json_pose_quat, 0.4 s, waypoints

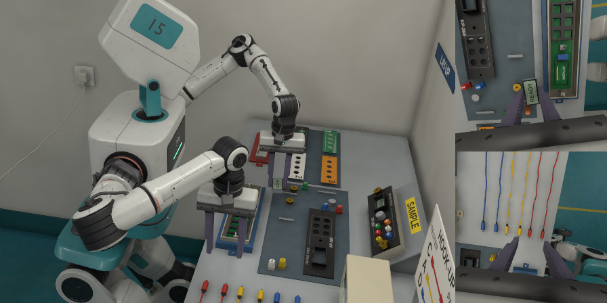R 340 -324 139, 0 0 -100, -100 2 0, 60. L 438 93 74, 1 0 -100, -100 -7 -1, 33. Base. Camera 461 -1283 955, -11 86 -50, 99 16 5
{"right": {"position": [0.340, -0.324, 0.139], "rotation": [0.000, 0.699, -0.715, 0.001], "gripper": 0.060}, "left": {"position": [0.438, 0.093, 0.074], "rotation": [0.004, -0.731, 0.682, -0.001], "gripper": 0.033}, "base": [0.000, 0.000, 0.000]}

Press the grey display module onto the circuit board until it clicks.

{"right": {"rotation": [-0.001, 0.702, -0.712, 0.003]}, "left": {"position": [0.353, 0.062, 0.065], "rotation": [0.000, -0.700, 0.714, 0.001], "gripper": 0.024}, "base": [0.001, 0.000, 0.000]}
